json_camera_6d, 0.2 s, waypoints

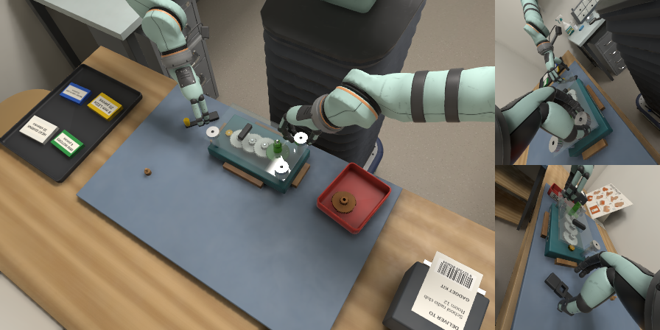R -109 -128 871, 10 49 86, 32 81 -50, 55, tips 12 6 105, 18 73 106, 3 73 105. L 109 -56 759, 10 50 86, 89 35 -31, 20, tips 11 -23 104, 18 -56 105, 3 -56 105. Base. Camera 1558, -10 -49 -86
{"right": {"position": [-0.109, -0.128, 0.871], "rotation": [0.944, -0.322, 0.075, 0.315, 0.808, -0.498], "gripper": 0.055, "thumb": [0.012, 0.006, 0.105], "index": [0.018, 0.073, 0.106], "middle": [0.003, 0.073, 0.105]}, "left": {"position": [0.109, -0.056, 0.759], "rotation": [0.452, -0.793, 0.409, 0.886, 0.346, -0.309], "gripper": 0.020, "thumb": [0.011, -0.023, 0.104], "index": [0.018, -0.056, 0.105], "middle": [0.003, -0.056, 0.105]}, "base": [0.000, 0.000, 0.000]}

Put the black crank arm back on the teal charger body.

{"right": {"position": [-0.109, -0.129, 0.871], "rotation": [0.944, -0.322, 0.075, 0.315, 0.807, -0.499], "gripper": 0.055, "thumb": [0.013, 0.006, 0.105], "index": [0.018, 0.074, 0.105], "middle": [0.003, 0.073, 0.105]}, "left": {"position": [0.109, -0.056, 0.758], "rotation": [0.757, -0.598, 0.262, 0.645, 0.624, -0.441], "gripper": 0.006, "thumb": [0.015, -0.038, 0.100], "index": [0.017, -0.046, 0.103], "middle": [0.004, -0.048, 0.103]}, "base": [0.000, 0.000, 0.000]}
